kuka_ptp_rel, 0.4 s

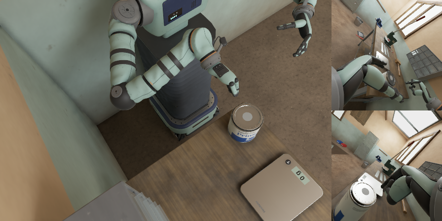R joints 75 51 -47 127 67 -118 122, 528 -100 212, 48 10 -87, 88 -10 47, 0, tips 18 37 67, 15 40 105, 5 36 63. L joints 34 55 -5 120 102 -52 108, 493 143 251, 0 -100 5, -94 2 35, 81, tips 13 10 103, 18 -89 104, 3 -89 105. Torso joints 241. Camera 780 -430 928, -42 15 -90, 55 83 -12

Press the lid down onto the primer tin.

R: PTP_REL {A1 -0.21, A2 1.33, A3 0.55, A4 3.07, A5 1.23, A6 -1.98, A7 2.26}
R: SET_index({index_x -1.0, index_y -0.1, index_z 0.1})
L: PTP_REL {A1 0.09, A2 -0.02, A3 -0.06, A4 -0.07, A5 -0.02, A6 -0.02, A7 0.01}
